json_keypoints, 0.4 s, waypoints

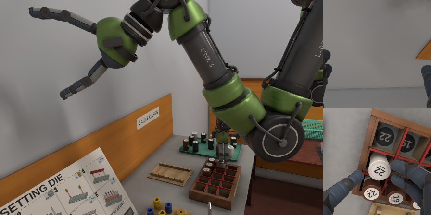R 369 -168 85, -2 3 -100, -36 93 3, 39, tips 0 -29 145, 12 28 147, -12 28 147. L 559 469 601, 88 46 -13, -11 -6 -99, 126, tips 0 75 145, 12 -74 147, -12 -74 147. Base. Camera 201 748 604, 44 -86 -28, -90 -44 -6
{"right": {"points": [371.3, -171.2, 205.2, 380.1, -195.2, 84.3, 358.9, -140.1, 86.2], "thumb": [0.0, -28.6, 145.1], "index": [11.5, 27.6, 146.8], "middle": [-11.5, 27.5, 146.8]}, "left": {"points": [453.8, 413.5, 616.0, 550.9, 464.4, 528.1, 567.5, 473.2, 673.0], "thumb": [0.0, 75.2, 145.4], "index": [11.5, -74.1, 146.5], "middle": [-11.5, -74.1, 146.5]}, "base": [0.0, 0.0, 0.000]}

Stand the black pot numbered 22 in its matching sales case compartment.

{"right": {"points": [365.8, -263.8, 237.4, 375.3, -289.0, 116.8, 354.0, -233.7, 118.1], "thumb": [0.0, -27.9, 145.1], "index": [11.5, 27.7, 146.7], "middle": [-11.5, 26.8, 146.7]}, "left": {"points": [453.7, 413.4, 616.2, 550.7, 464.4, 528.3, 567.4, 473.1, 673.1]}, "base": [0.2, 0.2, 0.000]}
